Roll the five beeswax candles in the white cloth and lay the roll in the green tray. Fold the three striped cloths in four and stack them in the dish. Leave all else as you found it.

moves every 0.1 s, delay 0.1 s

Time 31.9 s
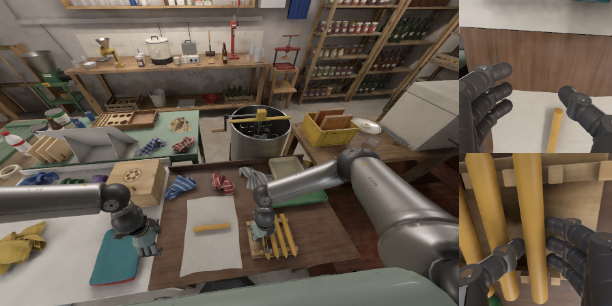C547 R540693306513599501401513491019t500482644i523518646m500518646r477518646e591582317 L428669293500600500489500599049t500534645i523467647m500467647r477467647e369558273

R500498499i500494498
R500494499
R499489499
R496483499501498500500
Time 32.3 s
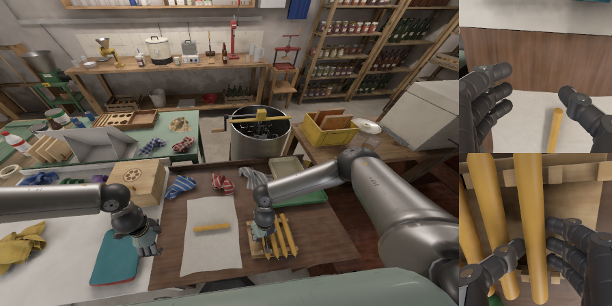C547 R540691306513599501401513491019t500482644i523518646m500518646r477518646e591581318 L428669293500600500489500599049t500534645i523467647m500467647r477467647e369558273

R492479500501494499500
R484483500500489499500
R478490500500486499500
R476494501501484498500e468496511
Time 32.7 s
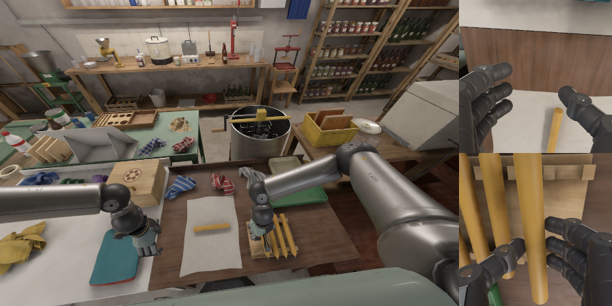C547 R534684306514599503403514479019t500482644i523518646m500518646r477518646e584578321 L428669293500600500489500599049t500534645i523467647m500467647r477467647e369558273

R476495501501484498500e463492511
R476496501500484499500e463486511
R477497500501484499500
R478497500502483498500
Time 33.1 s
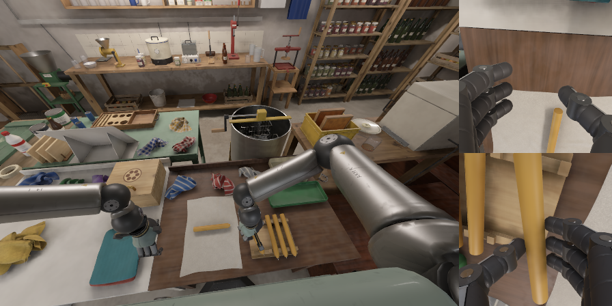C547 R524683307515599508412517456019t500482644i523518646m500518646r477518646e569574325 L428669293500600500489500599049t500534645i523467647m500467647r477467647e369558273

R479498499502484498500
R480499499503484498500
R481499499504484499500
R480500499504484499500e471497499
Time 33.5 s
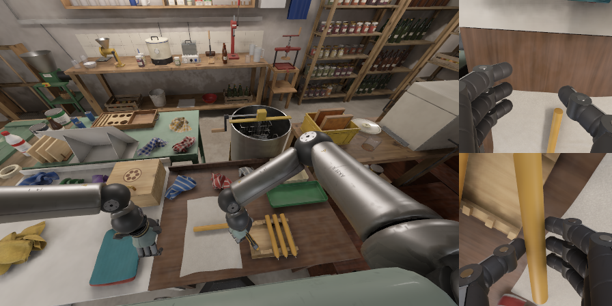C547 R514682306515598516426522436019t500482644i523518646m500518646r477518646e556574325 L428669293500600500489500599049t500534645i523467647m500467647r477467647e369558273

R481500499505484498500e465493498
R480499499505484498500e463490497
R480499499504485498500e468492496
R482500499504485498500e474496495
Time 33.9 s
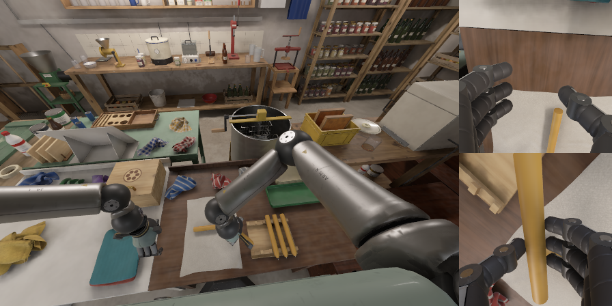C547 R505682306513596526444528422019t500482644i523518646m500518646r477518646e541571324 L428669293500600500489500599049t500534645i523467647m500467647r477467647e370558273

R482500499504484498500e476500493
R481500498504484498500
R481500498504485498500
R481500499505484498500e484505493
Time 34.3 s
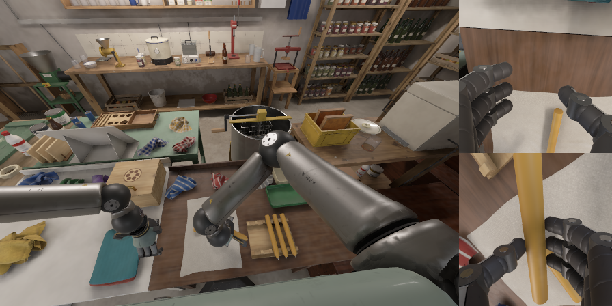C547 R496683306509594534465535413019t500482644i523518646m500518646r477518646e531571321 L428669293500600500489500599049t500534645i523467647m500467647r477467647e370558273

R481500499505484499500e486505493
R481500498504484499500e485502493
R481500498504484498500e484500493
R481500499504485498500e489505493
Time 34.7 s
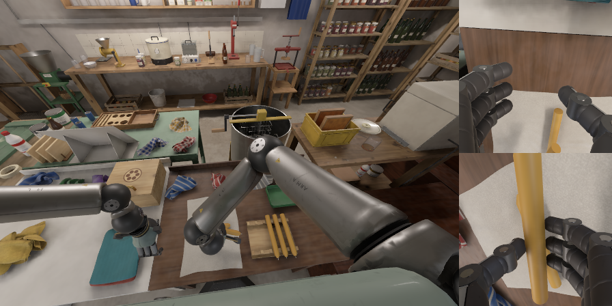C547 R487683306502591542488541410019t500482644i523518646m500518646r477518646e524572318 L428669293500600500489500599049t500534645i523467647m500467647r477467647e370558273

R482503499504485498500e496512494
R485509500504487499500e502518495
R490515500503491499500e506523495
R496515500501495500500e507520495
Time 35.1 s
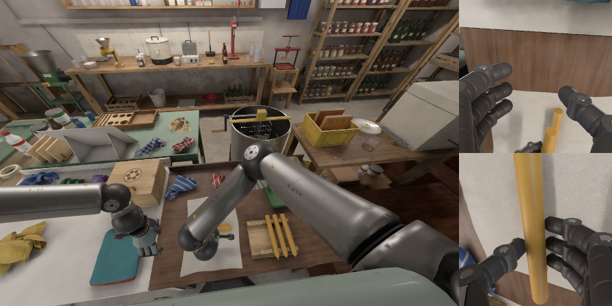C547 R479686306495588546508547412019t500482644i523518646m500518646r477518646e524580315 L429669293500600500489500599049t500534645i523467647m500467647r477467647e370558274

R500512499e507514497
R501506499500500500500e504507499
hold
hold
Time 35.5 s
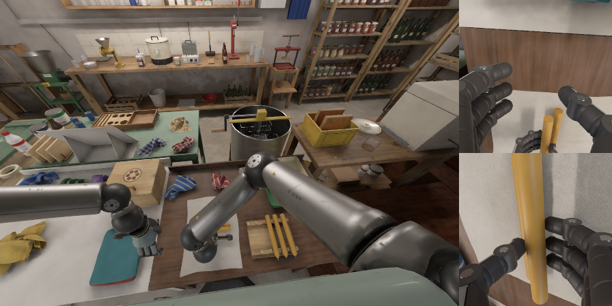C547 R478691306495588547510547412019t500482644i523518646m500518646r477518646e525584314 L428669293500600500489500599049t500534645i523467647m500467647r477467647e370558273

hold
hold
R501500499e505505500
R501501499e508508500
R502502499e508508500
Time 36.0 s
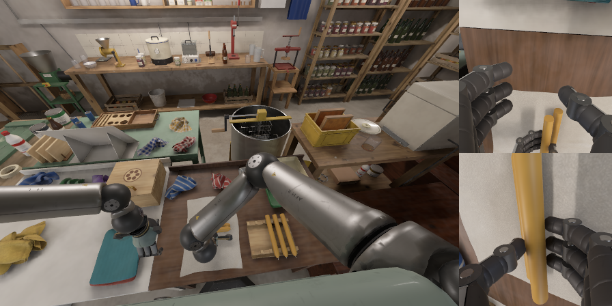C547 R478691306495588547510547412019t500482644i523518646m500518646r477518646e527586314 L428669293500600500488500599049t500534645i523467647m500467647r477467647e370558273

R502502499e507508500
R501502499e507508499
R501503499e506507499
R501503499e507507499
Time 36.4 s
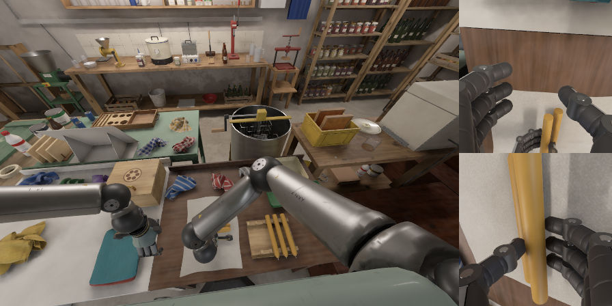C547 R478692307495588547510547412019t500482644i523518646m500518646r477518646e530589314 L428669293500600500489500599049t500534645i523467647m500467647r477467647e370558273

R501503499e507508499
R501502500e503503500
R502503499
R501503499
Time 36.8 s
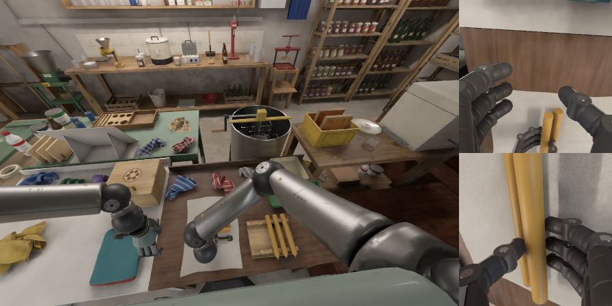C547 R478694307495588547510547412019t500482644i523518646m500518646r477518646e532592313 L428669293500600500489500599049t500534645i523467647m500467647r477467647e370558273

R501502499
R501502499500499501500
hold
R501499499500500500500
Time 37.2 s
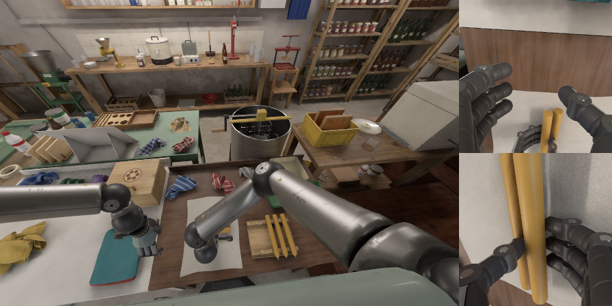C547 R479695307494588547510547413019t500481644i523518646m500518646r477518646e532592314 L428669293500600500489500599049t500534645i523467647m500467647r477467647e370558274

hold
hold
hold
hold
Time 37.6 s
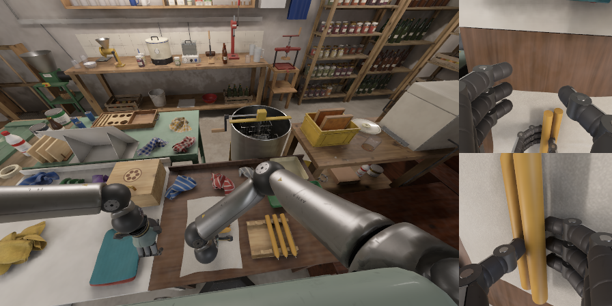C547 R479695307494588547510547413019t500481644i523518646m500518646r477518646e532592313 L428669293500600500489500599049t500534645i523467647m500467647r477467647e370558273

hold
hold
hold
Rt500506499i500496499m500496499r500496499
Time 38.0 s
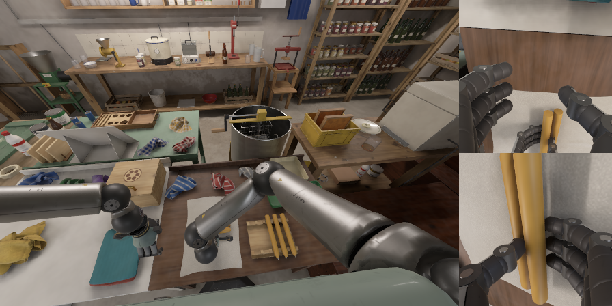C547 R479695307494588547510547413019t500481644i523518646m500518646r477518646e532592313 L428669293500600500489500599049t500534645i523467647m500467647r477467647e370558273

Rt500501500i500499500m500499500r500499500
Rt500499500i500501500m500501500r500501500
hold
Rt500499500i500501500m500501500r500501500
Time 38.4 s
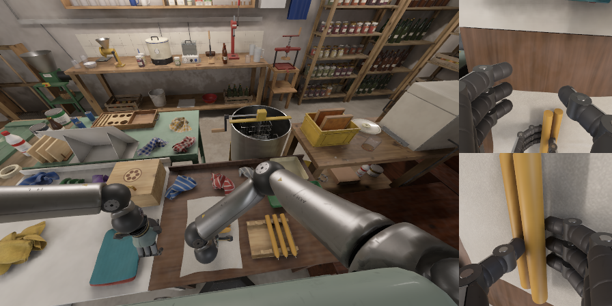C547 R479695307494588547510547412021t500480645i523519647m500519647r477519646e532592313 L428669293500600500489500599049t500534645i523467647m500467647r477467647e370558273

Ri500501500m500501500r500501500
Rt500498500i500502500m500502500r500502500
Ri500502500m500503500
Rt500497500i500502500r500502500
